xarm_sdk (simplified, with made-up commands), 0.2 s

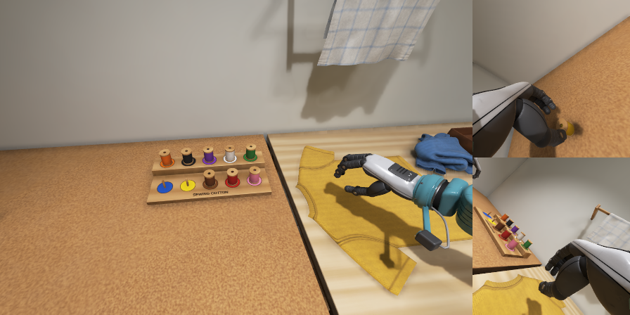R 545 -260 897, 49 33 -81, 67 46 59, 24, tips 15 27 124, 21 66 125, 4 66 125. L 507 622 886, 0 -1 -100, -92 -40 1, 44, tips 15 -17 124, 22 -76 125, 4 -76 125. Base. Head 0 40. Camera 202 0 1259, 76 0 -64, 0 -100 0
right.set_servo_cartesian([544.8, -259.7, 896.9, 144.2, 0.3, 124.2])
right.set_gripper_position(213)
right.move_thumb(14.9, 27.3, 124.2)
right.move_index(21.1, 66.3, 125.4)
right.move_middle(4.0, 66.4, 125.4)
left.set_servo_cartesian([506.9, 621.6, 885.5, 179.6, -0.2, -66.3])
left.set_gripper_position(390)
left.move_thumb(15.1, -17.2, 123.9)
left.move_index(21.7, -76.4, 125.3)
left.move_middle(4.3, -76.2, 124.8)
base.move(0.0, 0.0, 0.0)
head.move(0.0, 40.1)

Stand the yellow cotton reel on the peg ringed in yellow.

right.set_servo_cartesian([545.0, -259.7, 896.7, 144.2, 0.3, 124.2])
right.set_gripper_position(214)
right.move_thumb(14.7, 26.6, 124.4)
right.move_index(20.9, 66.7, 125.0)
right.move_middle(4.0, 66.3, 125.4)
left.set_servo_cartesian([505.9, 630.7, 864.5, 179.8, 0.0, -65.5])
left.set_gripper_position(389)
left.move_thumb(15.2, -17.4, 123.9)
left.move_index(21.6, -75.8, 125.3)
left.move_middle(4.3, -75.8, 124.7)
base.move(-0.1, 0.0, 0.0)
